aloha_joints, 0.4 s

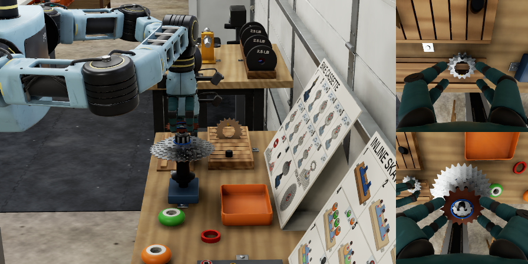R joints 91 27 -83 100 -87 97 -17, 444 -53 171, 0 0 -100, 0 -100 0, 54, tips 18 -35 117, 19 35 118, -19 35 118, -19 -35 117. L joints 85 43 -96 107 -97 82 -25, 448 141 57, 0 0 -100, 0 -100 0, 48, tips 19 31 131, 19 -34 131, -19 -34 131, -19 36 132. Torso joints 706. Base. Camera 502 -1459 682, -1 94 -35, 100 1 -2
[1.482, 0.742, -1.669, 1.862, -1.687, 1.438, -0.439, 0.43, 0.019, 0.031, 0.131, 0.019, -0.034, 0.131, -0.019, -0.034, 0.131, -0.019, 0.036, 0.132, 1.594, 0.468, -1.449, 1.742, -1.526, 1.695, -0.293, 0.48, 0.018, -0.035, 0.117, 0.019, 0.035, 0.118, -0.019, 0.035, 0.118, -0.019, -0.035, 0.117, 0.706, 0.000, 0.000, 0.000]

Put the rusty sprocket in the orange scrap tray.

[1.481, 0.741, -1.669, 1.861, -1.687, 1.438, -0.440, 0.24, 0.019, 0.021, 0.131, 0.019, -0.021, 0.131, -0.019, -0.021, 0.131, -0.019, 0.024, 0.132, 1.604, 0.479, -1.448, 1.565, -1.540, 1.709, -0.481, 0.34, 0.018, -0.030, 0.116, 0.019, 0.028, 0.116, -0.019, 0.028, 0.116, -0.019, -0.028, 0.116, 0.706, 0.000, 0.000, 0.000]
